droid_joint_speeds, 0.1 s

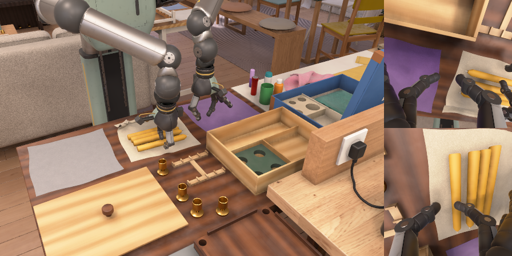R joints 102 8 -124 71 -68 34 -20, 560 -75 838, -24 4 -97, -96 13 24, 23, tips 0 -22 144, 23 101 130, 0 19 146, -23 101 131. L joints 115 13 -127 91 -58 23 -99, 565 83 890, 0 -1 -100, 7 -100 1, 28, tips 0 23 145, 23 -102 129, 0 -22 147, -23 -103 129. Torso joints 676. Base. Camera 1394 -515 1505, -70 46 -55, 55 83 0

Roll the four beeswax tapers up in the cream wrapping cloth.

[0.01, 0.07, 0.07, 0.18, 0.00, -0.09, 0.11, 0.78, 0.000, 0.000, 0.000, 0.000, 0.000, 0.000, 0.000, 0.000, 0.000, 0.000, 0.009, -0.001, 0.00, 0.00, 0.00, 0.00, 0.00, 0.00, 0.00, 0.78, 0.000, 0.000, 0.000, 0.000, 0.000, 0.000, 0.000, 0.000, 0.000, 0.000, 0.000, 0.000, 0.000, 0.000, 0.000, 0.00]
